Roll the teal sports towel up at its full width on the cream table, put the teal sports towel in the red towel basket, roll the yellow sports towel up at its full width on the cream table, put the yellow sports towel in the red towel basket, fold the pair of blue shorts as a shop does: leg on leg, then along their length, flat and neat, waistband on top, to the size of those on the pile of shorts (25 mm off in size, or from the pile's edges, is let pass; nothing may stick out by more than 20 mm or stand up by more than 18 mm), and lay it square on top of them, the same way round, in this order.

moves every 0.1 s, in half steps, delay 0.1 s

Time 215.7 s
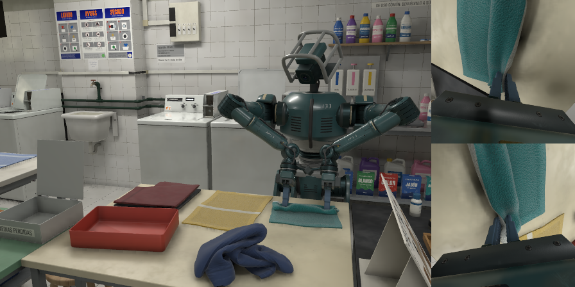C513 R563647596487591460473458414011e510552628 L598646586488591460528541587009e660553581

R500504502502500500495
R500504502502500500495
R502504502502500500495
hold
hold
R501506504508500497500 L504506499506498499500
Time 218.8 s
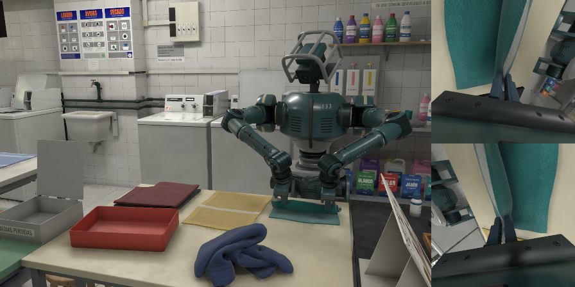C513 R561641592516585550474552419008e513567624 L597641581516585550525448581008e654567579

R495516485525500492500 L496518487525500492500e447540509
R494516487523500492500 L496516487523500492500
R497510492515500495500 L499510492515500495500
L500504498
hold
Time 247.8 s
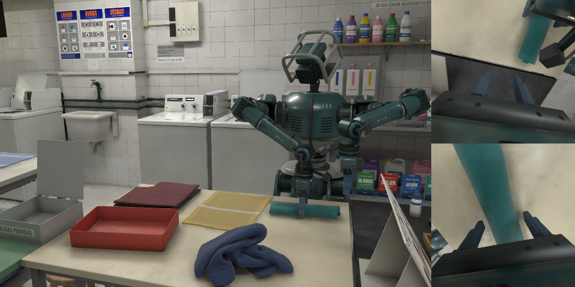C513 R577647583500600500469500405084e523555621 L604617554500600501530499595045e671546583

R500514500
hold
hold
R500502500500500500460
R500502500500500502460
R500502500500500502460
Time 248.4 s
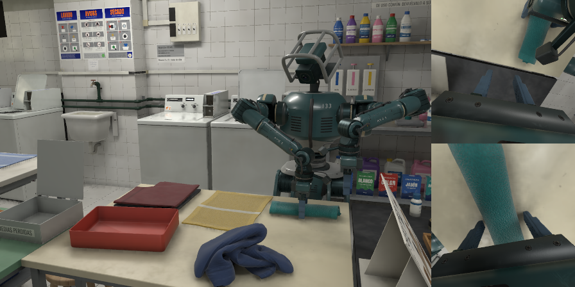C513 R577649583500600500469500405081e523556621 L604617554500600501530499595045e671546583

R500500500500500500460
R500500500500500500490
R500500502500500500490
R500500502500500500490
R500500500500500500490
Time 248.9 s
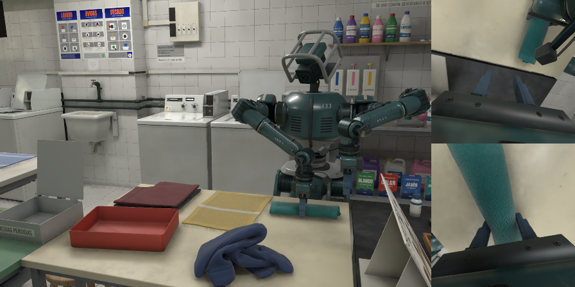C513 R577649583500600500469500405046e523556620 L604617554500600501530499595045e671546583

R500500498500500500490
R500500500500500500490
R500500500500500500490
R500500500500500500490
R500502500500500500490
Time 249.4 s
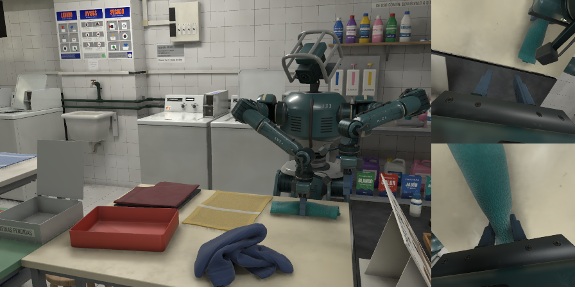C513 R577649583500600500469500405027e523556621 L604617554500600501530499595045e671546583

R500502500500500500490
R500504500500500500490
R498506502500500500490
R498506502500500500490
R498506502500500500491
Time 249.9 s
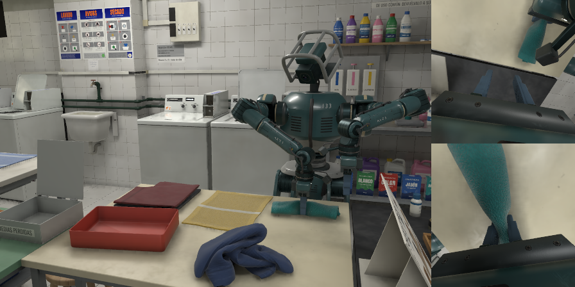C513 R578648583500600500470500405018e523556621 L604617554500600501530499595045e671546583

R498506502500500500491
R498506502500500500491
hold
R494502503
R490498504e498492502
R488496504
R488492504
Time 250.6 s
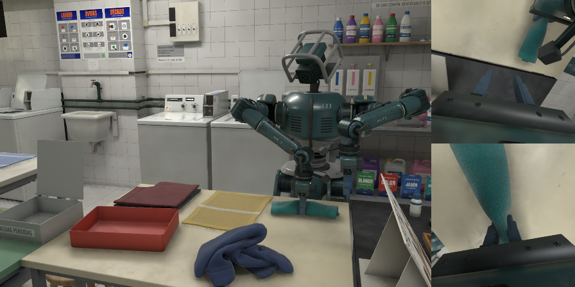C513 R577648583500600500470500405017e522555621 L604617554500600501530499595045e671546583

R488490504
R490488502
R491472495498500500500
R494452487496500501500
R495442483496500501500
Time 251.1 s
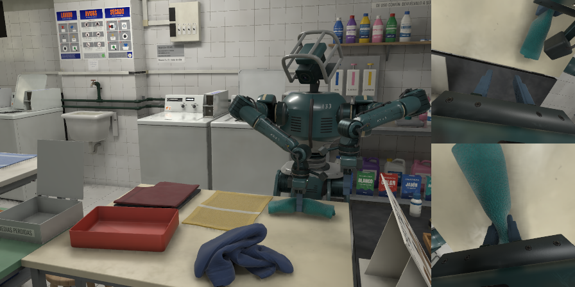C513 R574645584500600499470499405017e520552623 L604617554500600501530499595045e671546583

R495442483496500503500e500466510
R495442483496500503500e502466510
R495442483494500503500e500466512
R495442483494500501500e496470513
R495446485494500501500e494474513
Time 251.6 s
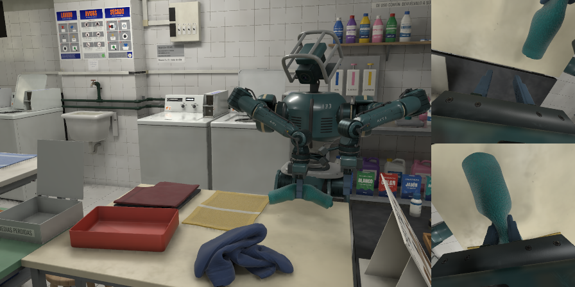C513 R573630579498600496470495405017e519544625 L604617554500600501530499595045e671546583

R496466490e499484506
hold
hold
hold
R500500500
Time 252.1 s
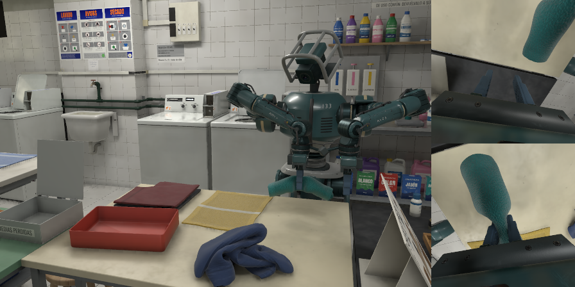C513 R572623577498600493470493405017e519541627 L604617554500600501530499595045e671546583

hold
hold
hold
hold
hold
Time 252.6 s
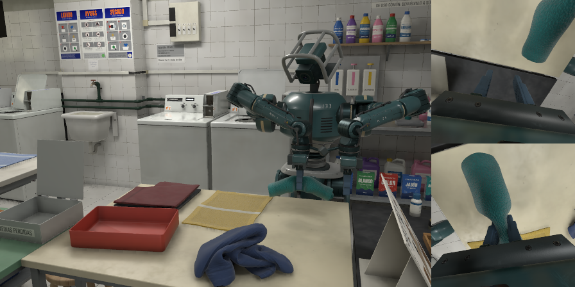C513 R572623577498600493470493405017e519541627 L604617554500600501530499595045e671546583

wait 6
B500499500
B501496500
B502491500
B504486500
B505482500
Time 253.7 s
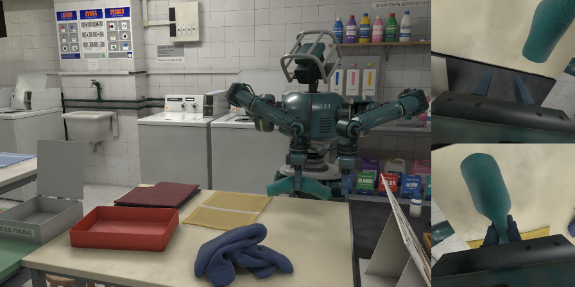C513 R569623577498600493470493405017e515541627 L600617554500600501530499595045e668546584

B506478501
B506474501
L500500500 B507471501
B508468500
B509466500
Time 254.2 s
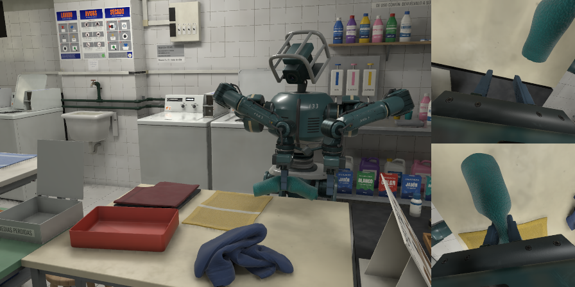C513 R557622578498600493470493405017e505541628 L588617555500600501530499595045e657546584

B509464501
B510462501
B510461501
B510461500
B510461501
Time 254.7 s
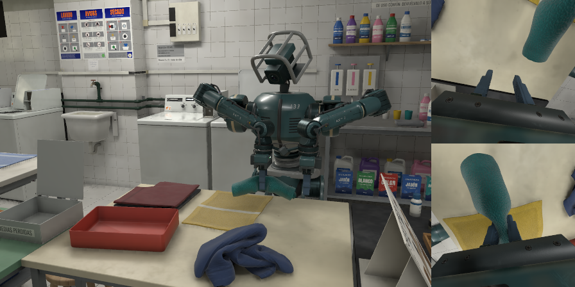C513 R537623579498600493470493405017e485541629 L569617556500600501530499595045e638546586

B510461501
B510462501
B509464500
B509466500
B508469501
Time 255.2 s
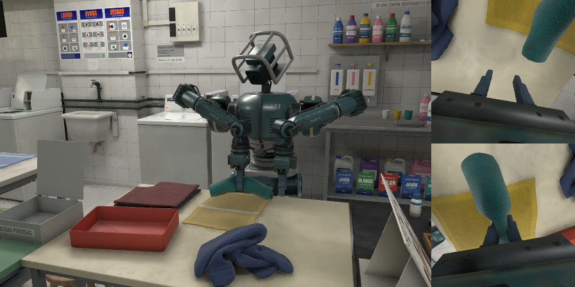C513 R516623580498600493471493405017e465541630 L549617557500600501530499595045e618546587

B507472501
B506475500
B505479500
B504483500
B504487501
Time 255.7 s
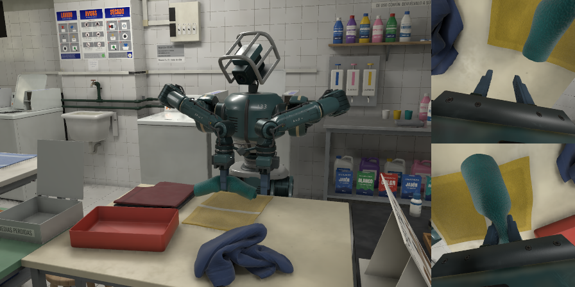C513 R503623581498600493471493405017e450541631 L535617558500600501530499596045e603546588

B503491500
hold
hold
hold
hold
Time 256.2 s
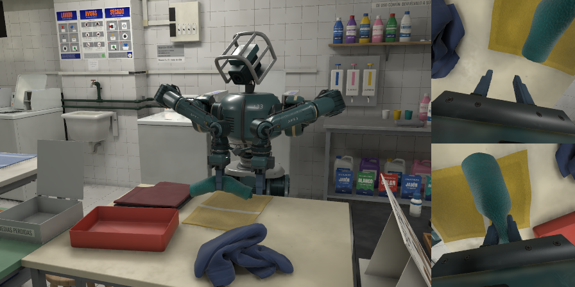C513 R500623581498600493471493405017e446541631 L532617558500600501530499596045e599546588

hold
hold
hold
hold
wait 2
R468498491496498501500
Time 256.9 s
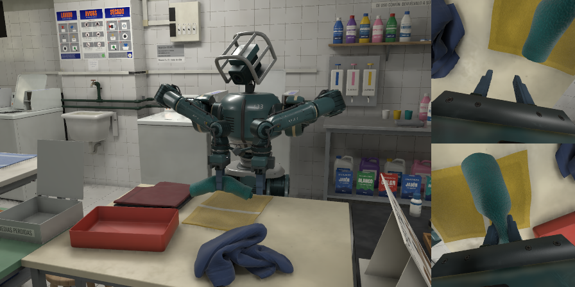C513 R500623581498600493471493405017e446541631 L532617558500600501530499596045e599546588

R436498482494496501500
R417498477494496501500
R417498475494496503500e459504523
R419498477494496503500e463502522
R421498477494496503500e465504522
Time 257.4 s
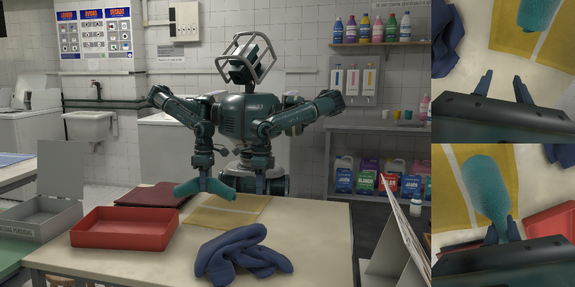C513 R483622576497599489474489404017e438542635 L532617558500600501530499596045e599546588

R421498477494496503500e465510522
R421498477492496503500e467510522
R421498477492496501500e469510521
R421498477492496501500e471510521
R421498477494496501500e475512518
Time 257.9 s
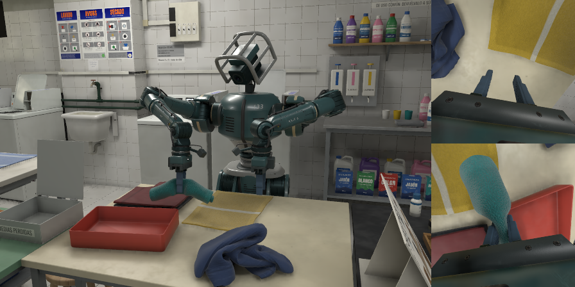C513 R463621570496599484477484404017e429544641 L532617558500600501530499596045e599546588

R421498477494494503500e478512516
R421502477494494503500e480516513
R419508477492496503500e481520509
R419512477492496501500e483522507
R421512477494494501500
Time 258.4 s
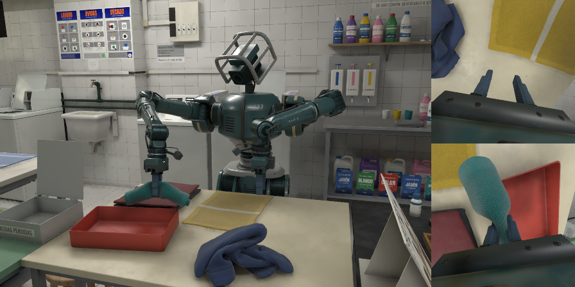C513 R442622563496598480482479404017e423548645 L532617558500600501529499596045e599546588

R419510477494494501500
R421510479494496501500
R419512477494496503500
R425512478494496503500
R451506486
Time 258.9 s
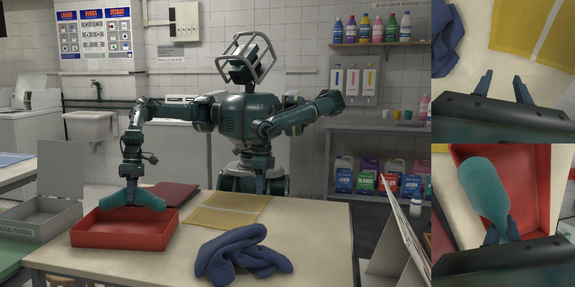C513 R421625557496597476486476404017e420556645 L532617558500600501529499596045e599546588

R483502495496498501500
hold
hold
hold
hold
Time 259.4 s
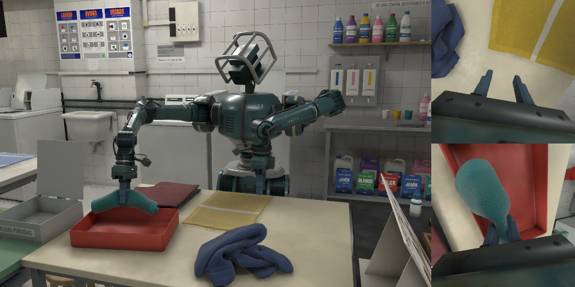C513 R417626556496597474487474404017e420558645 L532617558500600501529499596045e599546588

R500498500
hold
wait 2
L498504500
L482520499
L465540500
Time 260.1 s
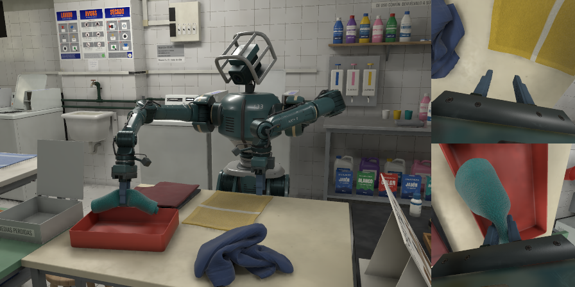C513 R417626556496597474487474404017e420558645 L532618558500600501529499596045e599546588

L455550499
L455550499500500500497
L457548499498502500497
L457550499e452526494
L457550497e451526496
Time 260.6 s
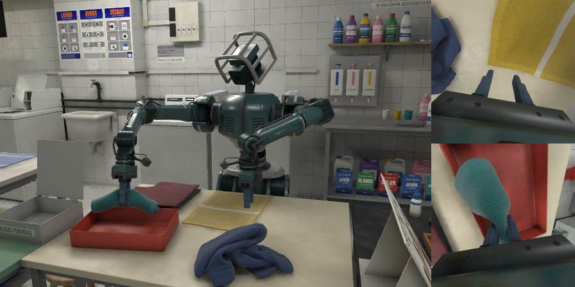C513 R417626556496597474487474404017e420558645 L520630558500600500530500595042e588553585

L455550499e451530498
L457550499e453534500
L459548499e454534502
L473530498
hold
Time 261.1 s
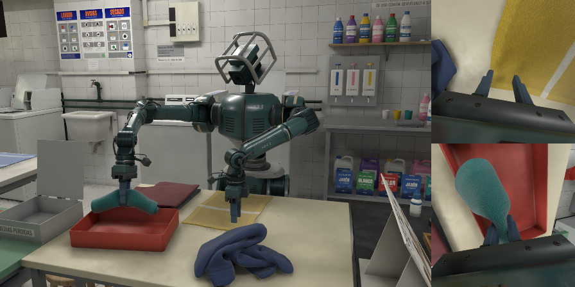C513 R417626556496597474487474404017e420558645 L509643558500600500530500595042e575561585

hold
hold
hold
R497508482498500500500e513506484
R494514464496500501500e527514469
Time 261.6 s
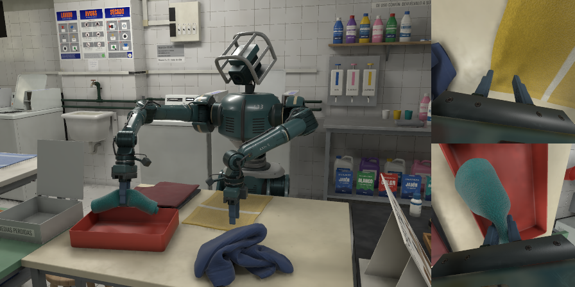C513 R417626556496597474487474404017e420558645 L509643558500600500530500595042e574562585

R492518455494500501500
R491518457492500501500
R493524473
R498530488
R499534496
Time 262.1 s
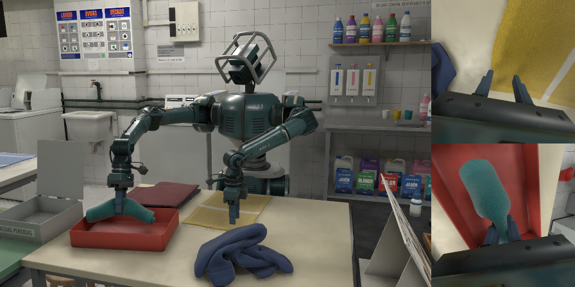C513 R416632547496596471487471405017e428564637 L509643558500600500530500595042e574562585

R500534498
R500536498
R500534498500498502500
R501528504502498502500
R500520512506500499500
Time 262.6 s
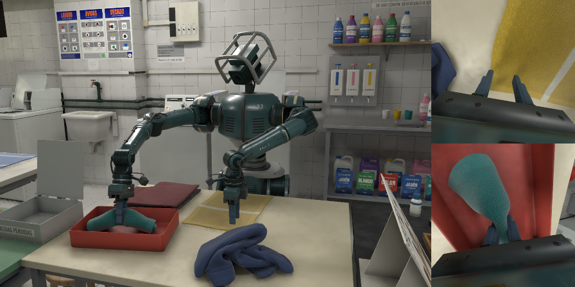C513 R416641547496596472488472405017e430571635 L509643558500600500530500595042e574562585

R503516516508500499500
R503516516510500498500
R503514516508500499500
R503512518508500499500
R501510518506500499500
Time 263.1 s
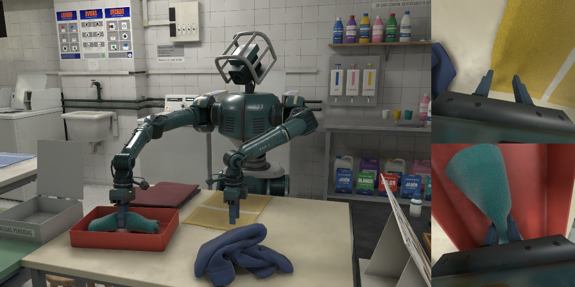C513 R417645550497598478487478403017e430573634 L509643558500600500530500595042e574562585

R503508518508500499500
R503508520508500499500
R505508517506500499500
R502506512504500499500
hold
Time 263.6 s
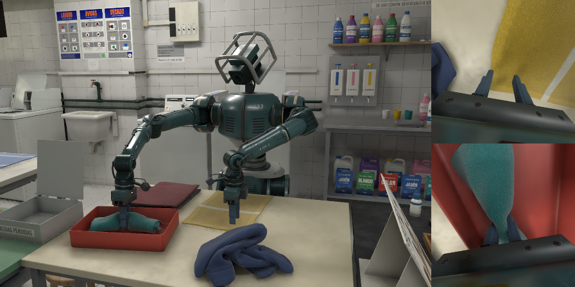C513 R417647555498599484486483402017e428572636 L509643558500600500530500595042e574562585

hold
hold
R498502502502498500508
R499502506504498499513
R501502508504500499500
R501500504504500499510
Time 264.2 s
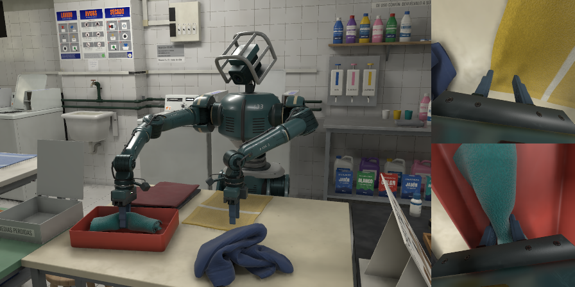C513 R417647556498599485487485402030e428572636 L509643558500600500530500595042e574562585

R500498502
R502498498500500500513
hold
R497496496500500500513
hold
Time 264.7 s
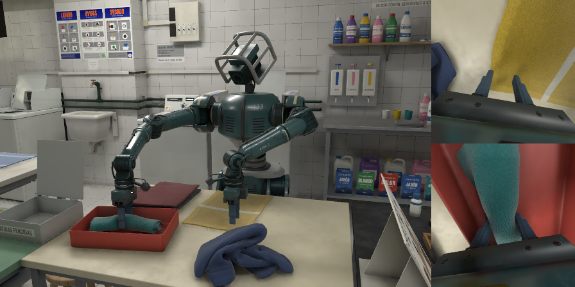C513 R417647556498599487487486402056e429573635 L509643558500600500530500595042e574562585

R499494496500500500503
R502476498e500478498
R502452498
R500440500498500500500
R500440502498500500503
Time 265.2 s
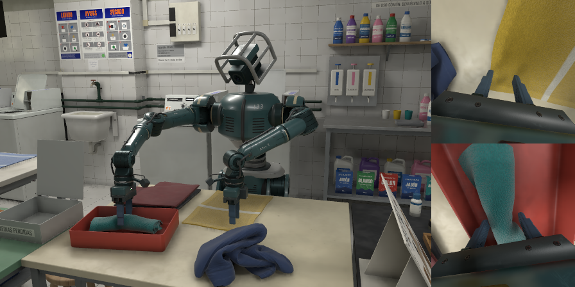C513 R417642555498599487487486402063e429569635 L509643558500600500530500595042e574562585

R500440502498500500500
R502440500
R501440504
R501438508
R502436512e492458515
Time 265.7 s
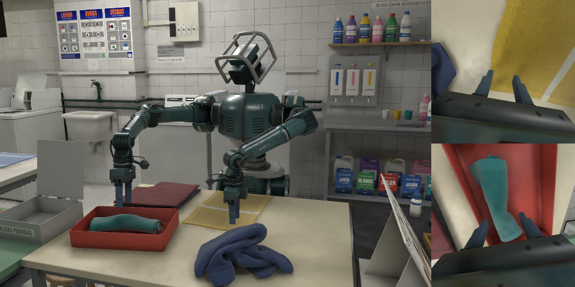C513 R417626556498599485487485402066e426560638 L509643558500600500530500595042e574562585

R502436512
R502438512
R502442510500500498500 L500500500
R501462506
hold
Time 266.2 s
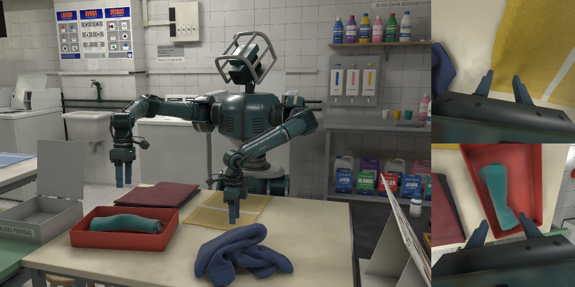C513 R417610559498599485487485402066e424551642 L509643558500600500530500595042e574562585

hold
hold
hold
hold
R499508496497514496504
R499514492495530493509
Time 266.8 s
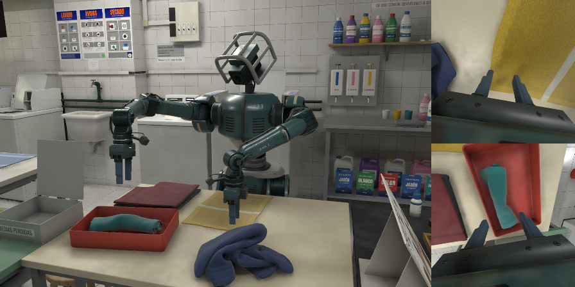C513 R417608559498599485487485402066e424550643 L509643558500600500530500595042e574562585

R499518492492538491500
R499516492492538489504
R498516490492538489500
R496516488492536489504e496504503
R496516490492536491500e496500503
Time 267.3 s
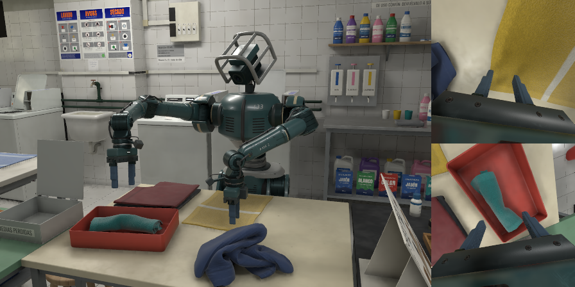C513 R417612556501598478454481413083e422553644 L509643558500600500530500595042e574562585

R497516492492538491505e495500505
R499516492492538491500
R498516490492536489504
R498516490492536489500
R496516490492536491505
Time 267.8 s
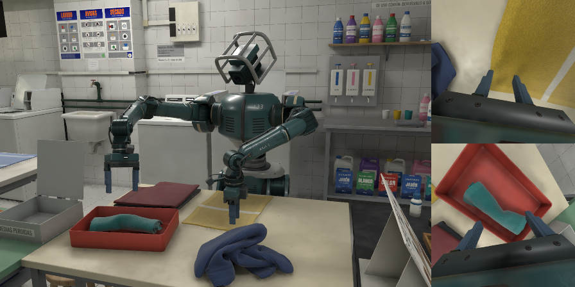C513 R417616554501596472429481432092e421554645 L509643558500600500530500595042e574562585

R496516490494536491500
R496516490492538489504
R496516490492538489500
R497516492492536491504e500498498
R496516490492536491500
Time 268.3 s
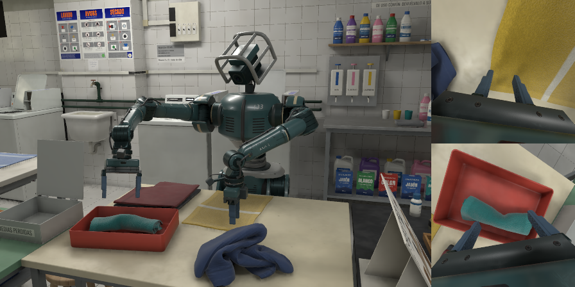C513 R416620552499594465409485461101e420556645 L509643558500600500530500595042e574562585

R496516490492536491505
R496516490492536489500
R496518490492536489500
R496524488492528491500e499520494
R496532487493520495500
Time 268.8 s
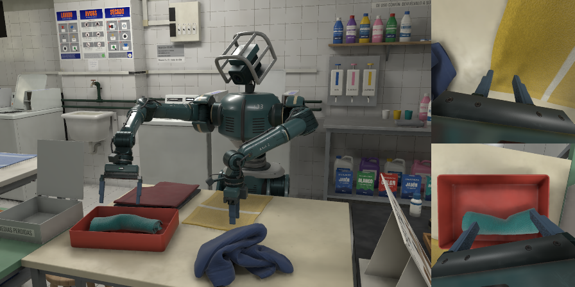C513 R415625549496592460400492494110e420556645 L509643558500600500530500595042e574562585

R495536483493516495500
R497536482493514495500
R499534482493514493500
R497534482493512495500
R495534485495508497500
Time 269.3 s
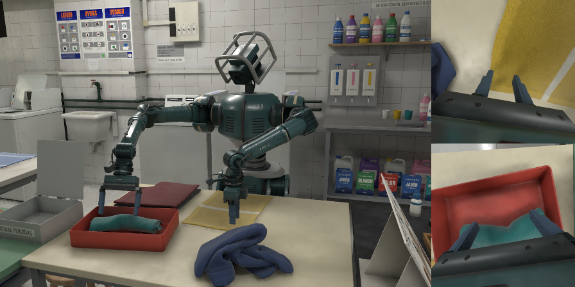C513 R415633545494589455400498510110e422563642 L509643558500600500530500595042e574562585

R497534484
R497534484
R497534484
R497534484
R498530486
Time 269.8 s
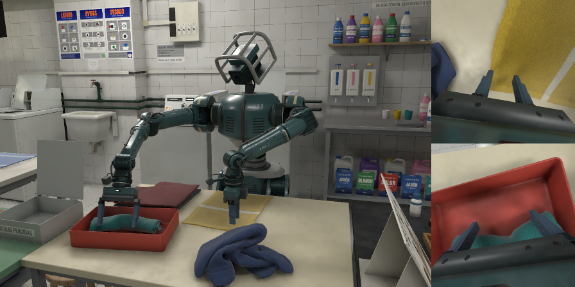C513 R414642541494589454401500513110e426571638 L509643558500600500530500595042e574562585

R500520502504500499500
R503506516510500500500
R502500524512500500500
R504500526512500498500
R502502526514500498500
